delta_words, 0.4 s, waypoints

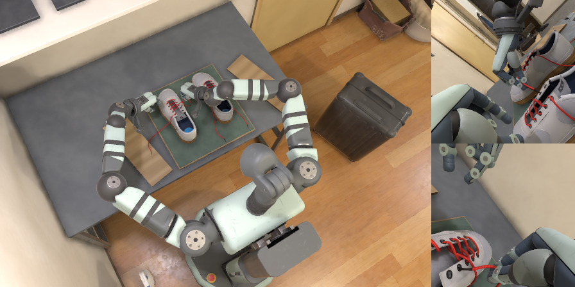R -44 1376 705, -20 98 7, -70 -19 69, 0, tips 11 35 106, 14 42 105, 5 37 56, -8 35 49. L -155 1334 643, 22 95 19, -65 30 -70, 8, tips 12 -24 105, 13 -54 105, 6 -36 62, -8 -34 56. Base. Camera 2260, 6 94 35, 100 -6 0

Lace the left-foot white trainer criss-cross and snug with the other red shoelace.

R left 1 down 3 near 3 open 1t502511497i501492497m500500500r500499501 L right 0 close 1t500500500i500500500m499500500r500500499
